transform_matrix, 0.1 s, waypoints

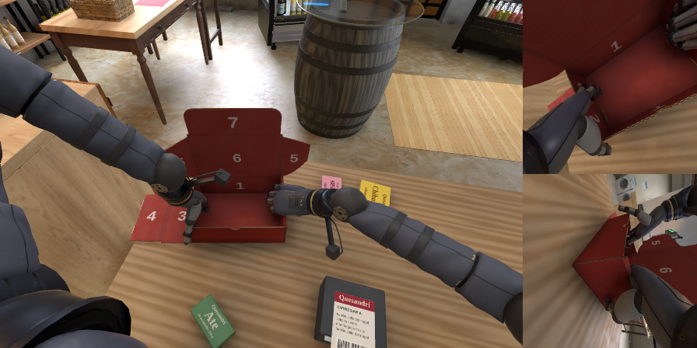R 504 100 826, 51 26 -82, -32 94 9, 4, tips 13 41 120, 21 58 123, 5 60 123, -12 62 120, -27 63 109. L 353 273 840, -44 -23 -87, -80 -35 49, 96, tips -10 -12 122, 22 -131 106, 5 -131 104, -13 -132 103, -31 -125 84. Base. Head 20 50. Camera 116 21 1423, 61 22 -76, 34 -94 0
right matrix: -0.794 -0.325 0.514 0.504 -0.217 0.941 0.259 0.100 -0.568 0.094 -0.818 0.826; gripper: 0.004; thumb: 0.013 0.041 0.120; index: 0.021 0.058 0.123; middle: 0.005 0.060 0.123; ring: -0.012 0.062 0.120; little: -0.027 0.063 0.109
left matrix: 0.418 -0.797 -0.436 0.353 -0.908 -0.348 -0.234 0.273 0.034 0.494 -0.869 0.840; gripper: 0.096; thumb: -0.010 -0.012 0.122; index: 0.022 -0.131 0.106; middle: 0.005 -0.131 0.104; ring: -0.013 -0.132 0.103; little: -0.031 -0.125 0.084
base: 0.000 0.000 0.000
head: 0.349 0.872

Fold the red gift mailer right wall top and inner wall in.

right matrix: -0.797 -0.332 0.504 0.508 -0.210 0.936 0.284 0.103 -0.566 0.120 -0.816 0.807; gripper: 0.000; thumb: 0.017 0.053 0.116; index: 0.021 0.053 0.122; middle: 0.005 0.057 0.122; little: -0.027 0.062 0.109
left matrix: 0.421 -0.773 -0.476 0.350 -0.906 -0.331 -0.264 0.275 0.047 0.542 -0.839 0.830; gripper: 0.085; thumb: -0.013 -0.024 0.119; index: 0.022 -0.129 0.107; middle: 0.004 -0.130 0.105; ring: -0.008 -0.127 0.106; little: -0.031 -0.125 0.083
head: 0.346 0.872
